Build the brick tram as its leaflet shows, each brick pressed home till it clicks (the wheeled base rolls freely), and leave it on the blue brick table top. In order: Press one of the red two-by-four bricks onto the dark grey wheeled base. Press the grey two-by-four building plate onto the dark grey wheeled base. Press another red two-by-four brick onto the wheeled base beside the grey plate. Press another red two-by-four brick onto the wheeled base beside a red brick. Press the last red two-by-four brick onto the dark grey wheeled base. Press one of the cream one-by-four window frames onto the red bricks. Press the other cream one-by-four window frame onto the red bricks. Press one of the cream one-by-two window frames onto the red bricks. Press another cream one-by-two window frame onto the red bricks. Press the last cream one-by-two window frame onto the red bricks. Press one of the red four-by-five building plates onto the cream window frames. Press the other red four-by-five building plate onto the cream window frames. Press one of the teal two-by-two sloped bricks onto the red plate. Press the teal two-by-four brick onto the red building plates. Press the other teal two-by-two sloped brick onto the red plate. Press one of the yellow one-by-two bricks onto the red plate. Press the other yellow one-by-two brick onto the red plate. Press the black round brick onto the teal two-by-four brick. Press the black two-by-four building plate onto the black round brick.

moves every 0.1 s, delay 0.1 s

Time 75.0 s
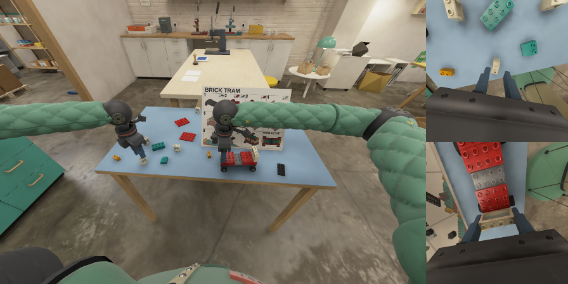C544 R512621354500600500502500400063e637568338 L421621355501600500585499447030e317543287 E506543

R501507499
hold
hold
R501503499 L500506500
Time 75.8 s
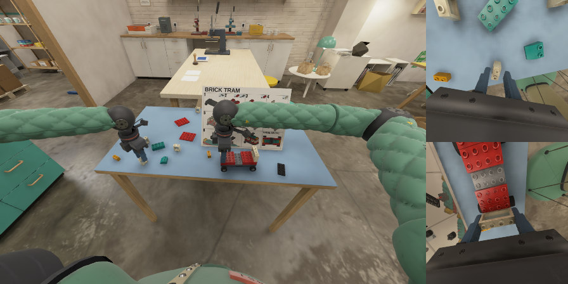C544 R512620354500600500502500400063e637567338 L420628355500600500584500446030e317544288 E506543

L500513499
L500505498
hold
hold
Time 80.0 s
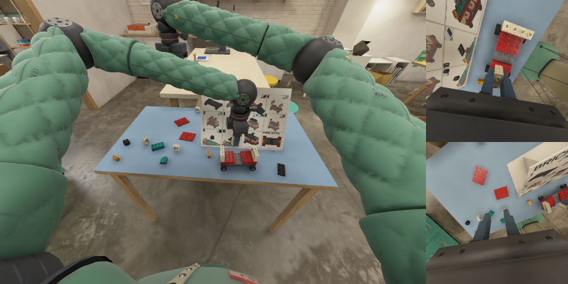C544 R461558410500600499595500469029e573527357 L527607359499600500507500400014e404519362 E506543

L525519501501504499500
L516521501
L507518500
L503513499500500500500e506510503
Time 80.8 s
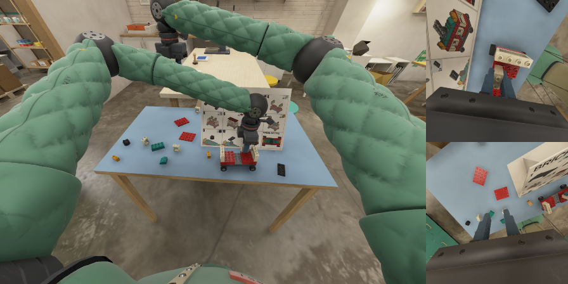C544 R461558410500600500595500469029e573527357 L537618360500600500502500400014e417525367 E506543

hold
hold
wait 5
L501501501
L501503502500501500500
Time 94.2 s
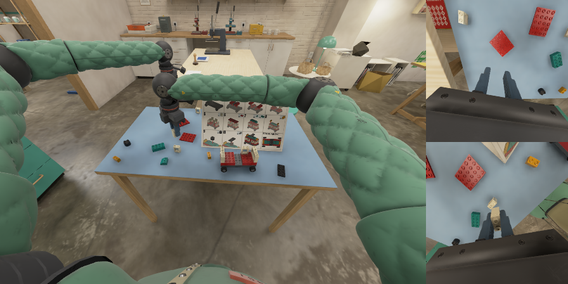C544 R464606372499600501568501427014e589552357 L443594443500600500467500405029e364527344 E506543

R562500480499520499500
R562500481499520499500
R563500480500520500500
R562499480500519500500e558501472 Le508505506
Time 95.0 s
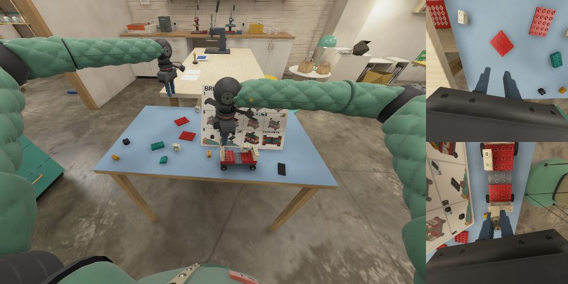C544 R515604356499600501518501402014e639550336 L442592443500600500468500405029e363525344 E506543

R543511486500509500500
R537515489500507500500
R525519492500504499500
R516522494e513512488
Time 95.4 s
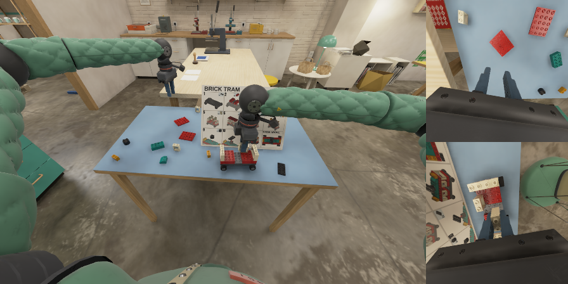C544 R533608351499600500504500400014e656554322 L442592443500600500468500405029e363525344 E506543

R508519497500501500500e505510494
R503513499
R501507499
hold
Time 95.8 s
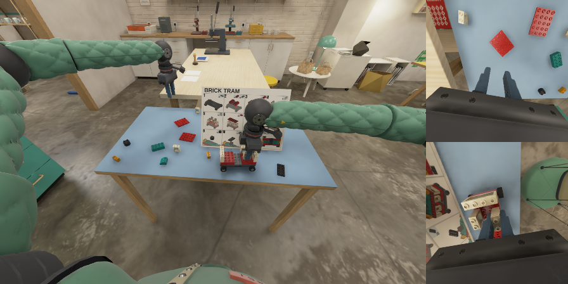C544 R538618350500600500502500400014e660559319 L442594443500600500467500405029e363526344 E506543

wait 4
R500499499
hold
R500499499
hold
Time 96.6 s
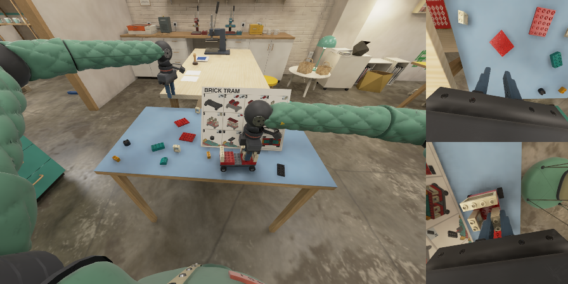C544 R538619350500600500502500400014e660560319 L442594443500600500468500405029e363526344 E506543

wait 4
R500501499
R500503498
R500504498
R500503499
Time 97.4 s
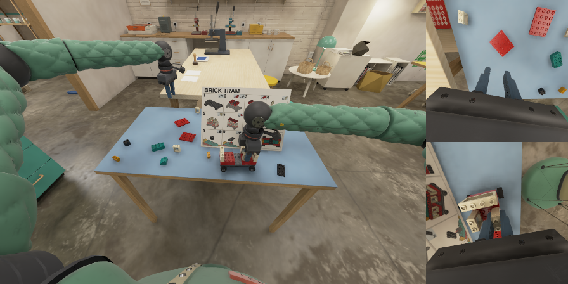C544 R537620349500600500502500400014e659560319 L442594443500600500467500405029e363526344 E506543

R500503499
R501503499
R501505499
R501506499 L501498499
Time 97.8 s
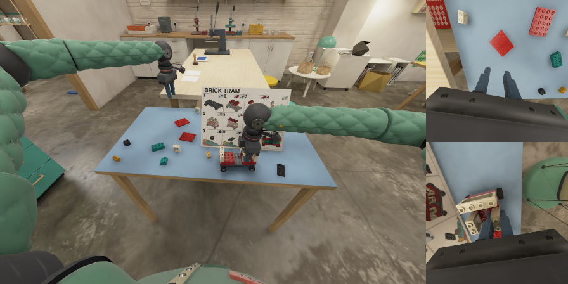C544 R537621349500600500502500400014e659561319 L442594443500600500467500405029e363526344 E506543

R501505499
hold
hold
R501502499
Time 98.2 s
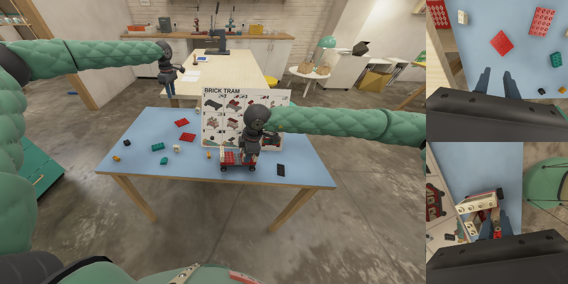C544 R537622350500600500502500400014e659562319 L442594444500600500468500405029e363526344 E506543

R501500499500500500510
R500499499
hold
hold
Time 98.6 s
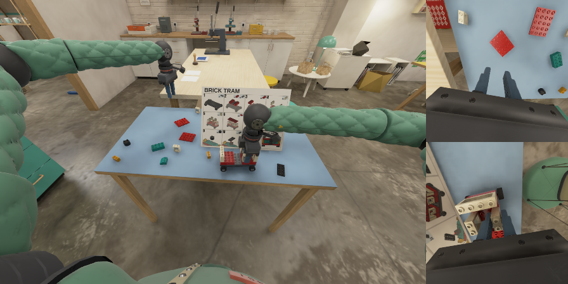C544 R537622349500600500502500400024e659561319 L442594444500600500467500405029e363526344 E506543

R501497499 L502497499
R501490499 L507494501
R501481499 L516492505
R502472499 L532492511
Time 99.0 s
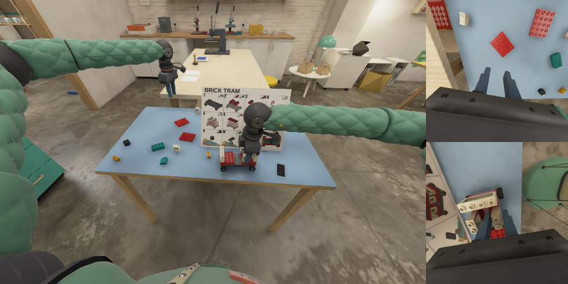C544 R537620349500600500502500400024e659561319 L444593444500600500467500405029e364526344 E506543

R506469501500501500505 L546494516
R517473506500502500500e510485491 L553498518
R530480512500504500500 L551503518e553506529
R542489517500508500500 L541508515e545508523
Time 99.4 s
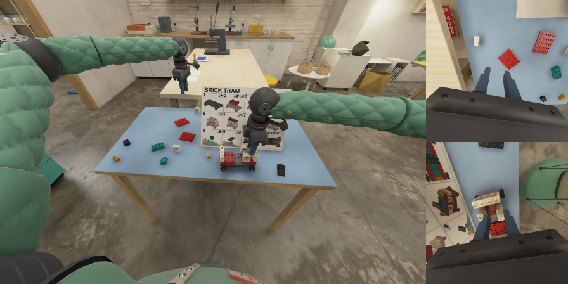C544 R542608351500600500500500400029e662554317 L462591451500600500467500405029e378525353 E506543

R549494520500510500500 L530511511e536511519
R548501519500510500500 L518520506e525515514
R542508517500508499500 L509528504
R529515512500505499500 L502535509
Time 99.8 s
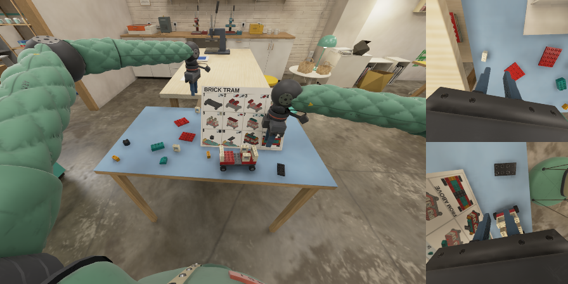C544 R561607360499600500486500401029e672552303 L473598456499600500467500405029e390527360 E506543

R520519510500504499500 L500538517
R511518505 L500535521e527527514
R505513502 L501527521e529522513
R500506499501500500500 L500516516
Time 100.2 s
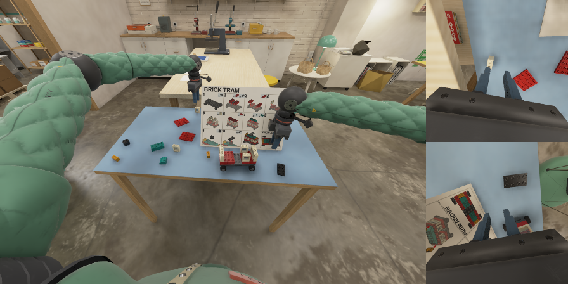C544 R569614363500600499482500402029e676556297 L474613463500600500468499405029e396536363 E506543

L500509509
L499502504
hold
R499498499
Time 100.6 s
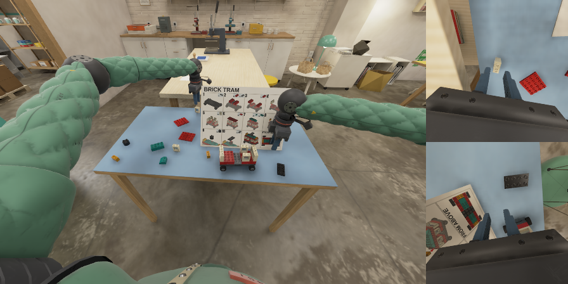C544 R569615363500600500482500402029e676557297 L474617467500600500468500405029e400539365 E506543

hold
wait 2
L498498499
R498498500 L497499500
hold
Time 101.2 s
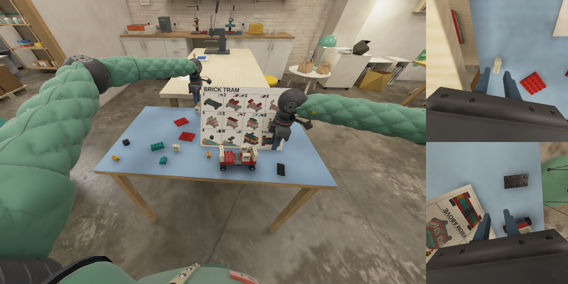C544 R569615363500600500482500402029e676557297 L474617467500600500467500405029e400539365 E506543

R498499499 L498499499
hold
hold
L499505499
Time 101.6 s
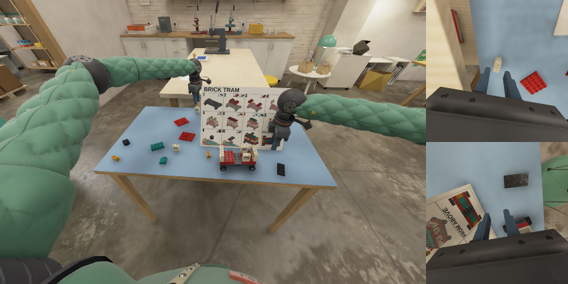C544 R569616363500600500482500402029e676557297 L474617468500600500467500405029e400540365 E506543

L499513498
L498521498500501500500
L498523499e512517505
L498519499
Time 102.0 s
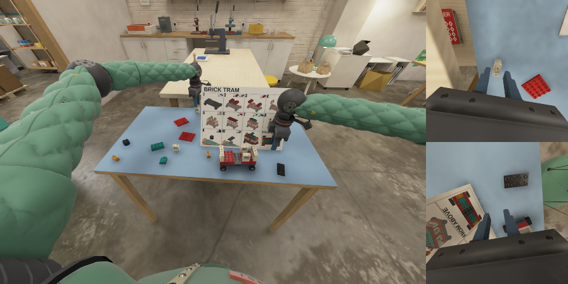C544 R569616363500600500482500402029e676557297 L474624467500600500467500406029e400543366 E506543

L499511499
L499504498
hold
hold
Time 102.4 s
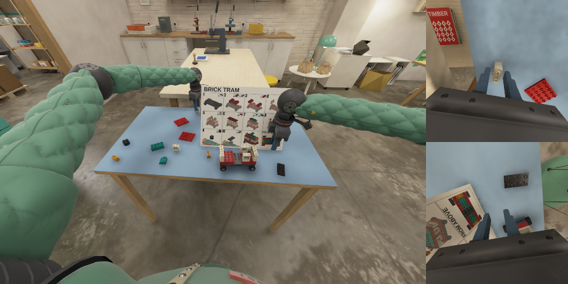C544 R569615363500600500482500402029e676557297 L474629467500600500467500406029e400545366 E506543

L499499499500500499471
hold
hold
hold
hold
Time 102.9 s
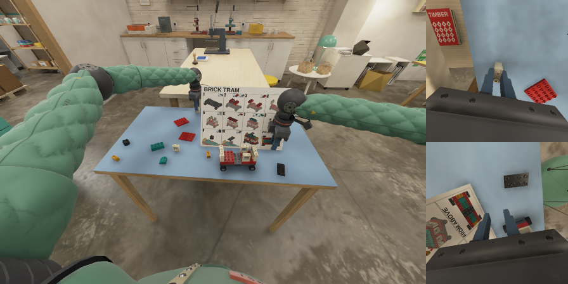C544 R569615363500600500482500402029e676557297 L474629467500600500467500406014e400545366 E506543

hold
L499489500
L499478500
L499462499e510487503
R499498499 L499449499
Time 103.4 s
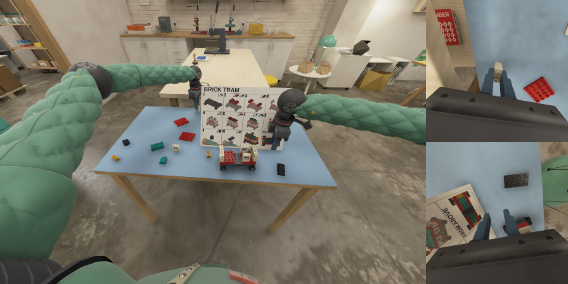C544 R569616363500600500482500402029e676557297 L474625467500600500467500406014e400544366 E506543

L499438499
L499436499e511477501
L499436499e513476501
L500435499500499501500e515478501
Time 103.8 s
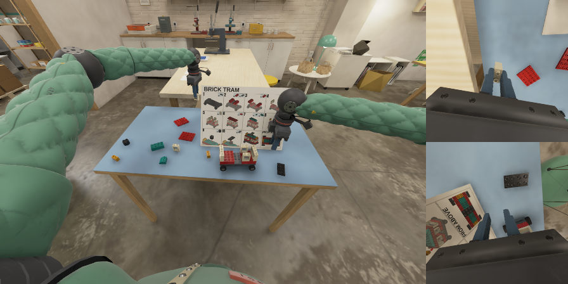C544 R569615363500600500482500402029e676557297 L474602467500600500467500406014e399532364 E506543

L499442498499498501500e516483501
L500445497500497500500e515481500
L501454493e513483501
L503460490500498500500
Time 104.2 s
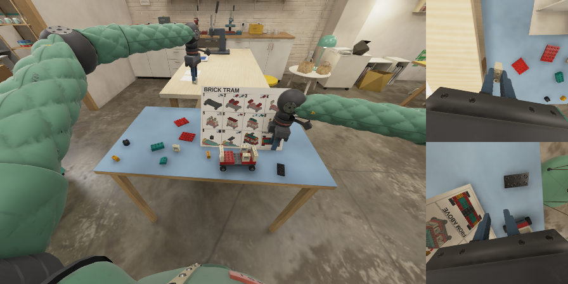C544 R569616363500600500482500402029e676557297 L474577467500600500469500405014e400521362 E506543

L504465486500498500500
L506470482500498500500
L508474477500498500500
L511476472499497500500e501489496
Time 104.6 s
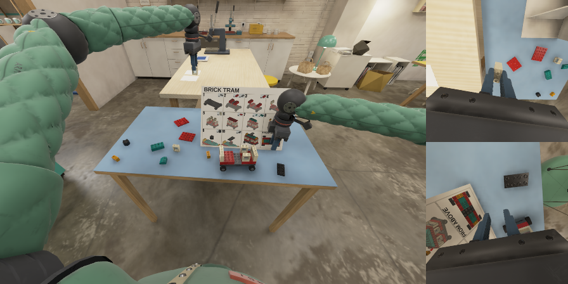C544 R569616363500600500482500402029e676557297 L476563462500600500472500404014e399514360 E506543

L513483466499497500500e498491496
L515486461500497500500e495492495
L518492454500497500500e492495495
L521495448499496499500e492495495
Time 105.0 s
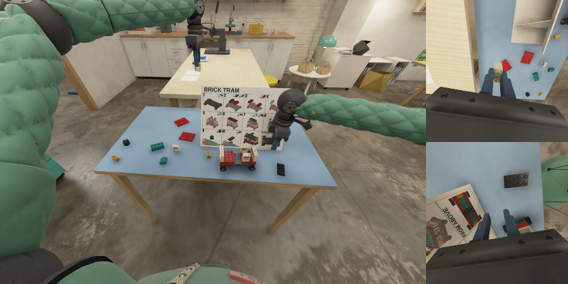C544 R569616363500600500482500402029e676557297 L482555449499600500476500403014e394508356 E506543

L523498443499496499500e493495495
L524499442499496499500e495496496
L524499441499495500500e498495497
L525499440499495500500e500493497
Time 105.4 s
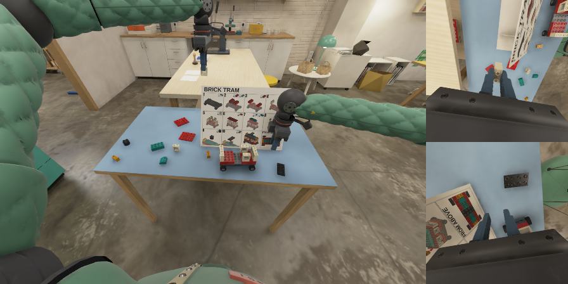C544 R569616364500600500482500402029e676557297 L492554426500600500481500402014e389503352 E506543

L525498441499495500500e503493498
L524498442499496499500e505493499
L524498443500496499500e506494500
L524499443500496500500e509492500
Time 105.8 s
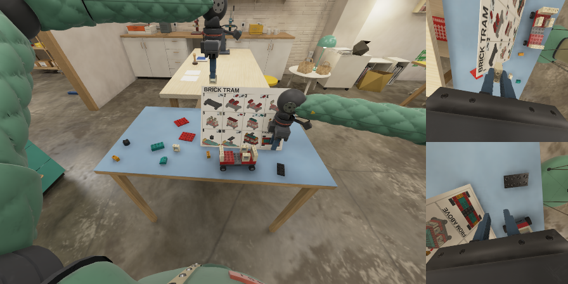C544 R569616364500600500482500402029e676557298 L502554402500600500489500401014e387498349 E506543

L521501450499496500500e511493502
L517502457499497500500e511494502
L515505462499497499500e510498504
L513510466e511501505
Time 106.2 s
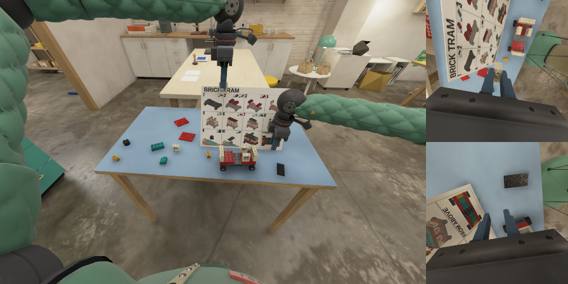C544 R569616364500600500482500402029e676557298 L512555381499600500494500400014e390494348 E506543

L512515468500498500500
L511519472500498500500
L509525476500498500500
L507530480499498499500e510512510
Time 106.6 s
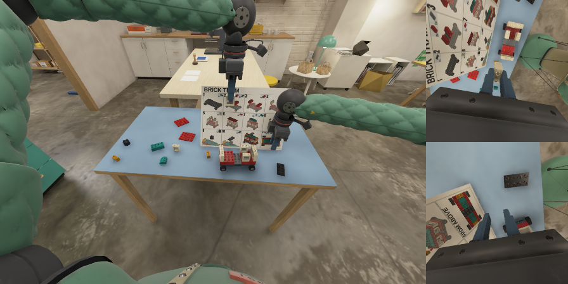C544 R569616364500600500482500402029e676557298 L517561368499600500497500400014e393493349 E506543

L505536484500498499500e510514511
L503540489500498500500e510518513
L501547494500498500500e510523515
L500553497e509528516
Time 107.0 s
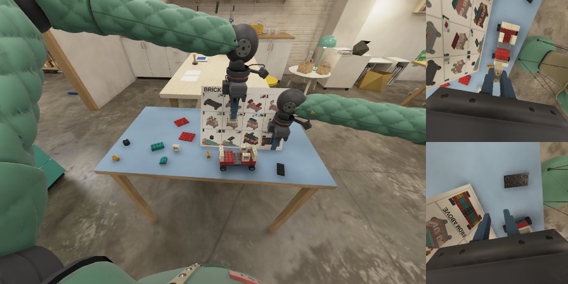C544 R569616364500600500482500402029e676557298 L520576362500600500500500400014e396497352 E506543

L499556498e509530516
L499555499e509531516
L499546499e509528514
L499537498e508523511
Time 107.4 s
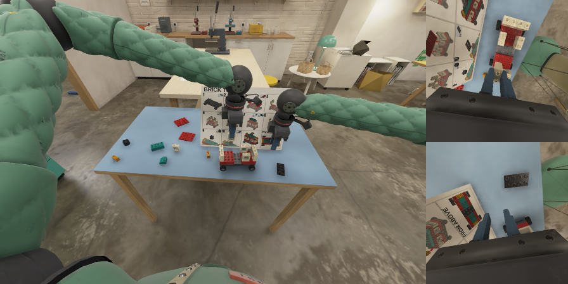C544 R569616364500600500482500402029e676557298 L520600361500600500501500400014e400507358 E506543

L499525498e506518508
L498514499e504512505
L499505499
L499501499
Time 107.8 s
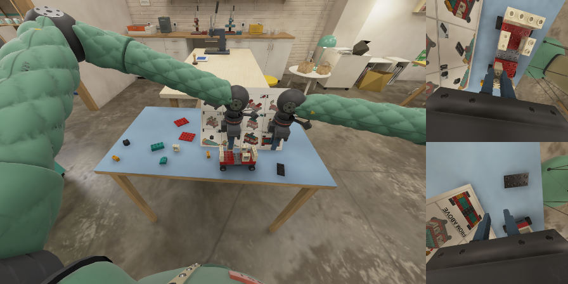C544 R569616364500600500482500402029e676557298 L520612361500600500501500400014e401514361 E506543

hold
hold
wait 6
L499502499
L499505500
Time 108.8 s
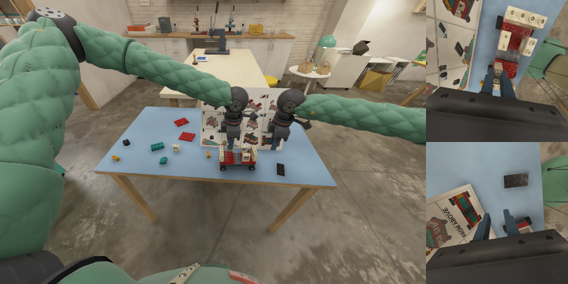C544 R569616364500600500482500402029e676557298 L520613361500600500501500400014e402514361 E506543

L499505500
L499504499
L499503499
L499502499
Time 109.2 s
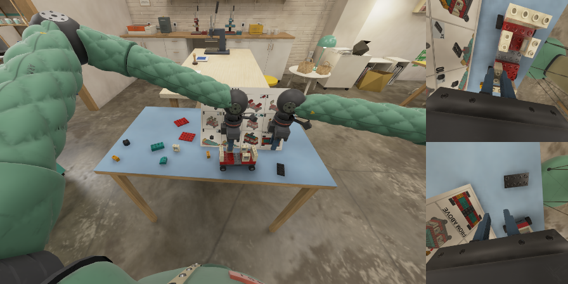C544 R569616364500600500482500402029e676557298 L520615361500600500501500400014e402515362 E506543

L499504499
L499507499
L499508499
hold
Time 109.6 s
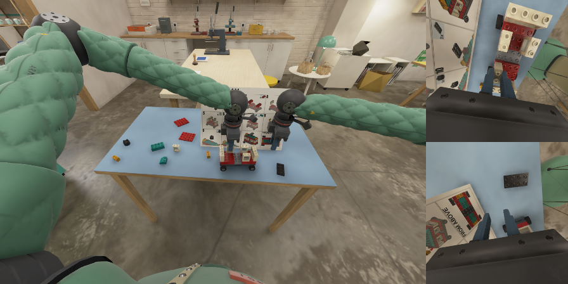C544 R569616364500600500482500402029e676557298 L520616362500600500501500400014e402516362 E506543

hold
hold
hold
hold
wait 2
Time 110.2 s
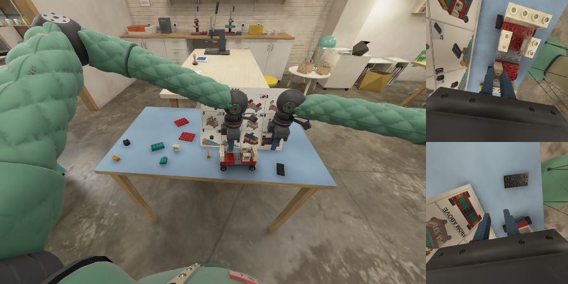C544 R569616364500600500482500402029e676557299 L520616362500600500501500400014e402516362 E506543

L498503500
L498499500
L498497500
L499495499
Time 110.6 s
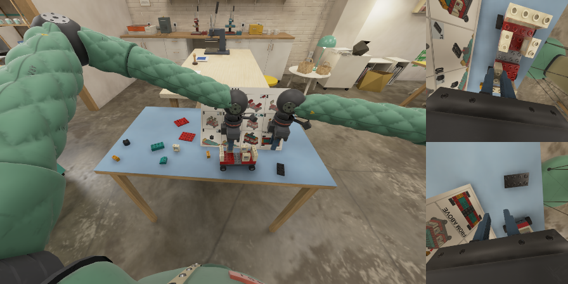C544 R569616364500600500482500402029e676557298 L520615362500600500501500400014e402516362 E506543

L499494498
hold
hold
hold
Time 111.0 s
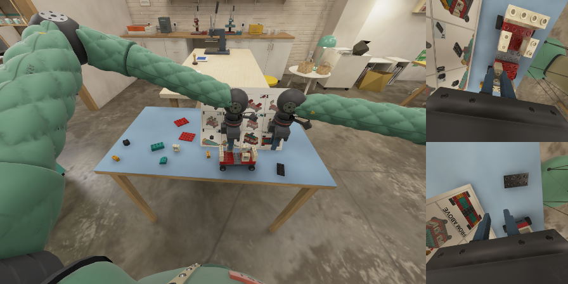C544 R569616364500600500482500402029e676557298 L520614361500600500501500400014e402515362 E506543

hold
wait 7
L499499500
L499500500
L499501500
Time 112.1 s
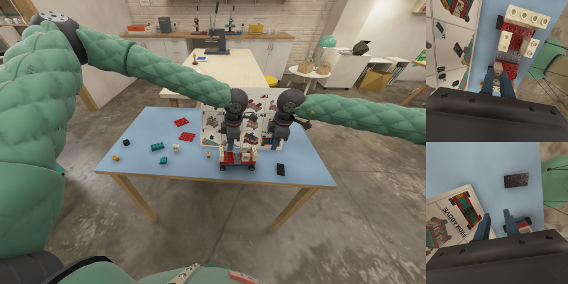C544 R569616364500600500482500402029e676557298 L520614362500600500501500400014e402515362 E506543

L499502500
L499502499e504503502
L499502499
hold
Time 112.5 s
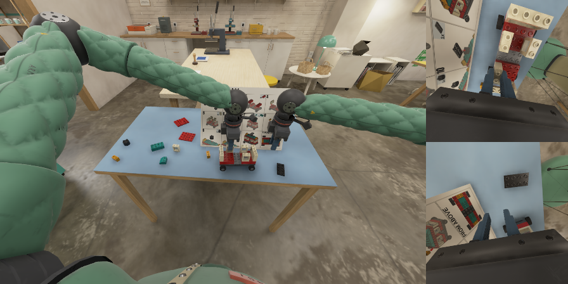C544 R569616364500600500482500402029e676557298 L520615362500600500501500400014e402516362 E506543

hold
hold
L499499499
L499497499
hold
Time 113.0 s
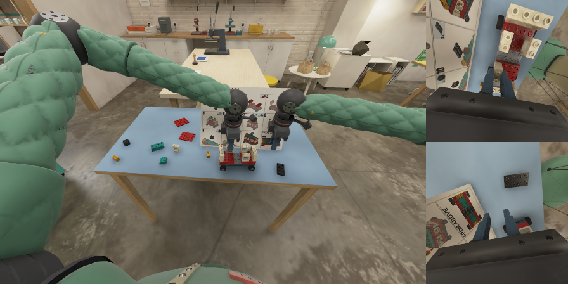C544 R569616364500600500482500402029e676557298 L520615362500600500501500400014e402515362 E506543

hold
L499499499
L499500499
L499502499
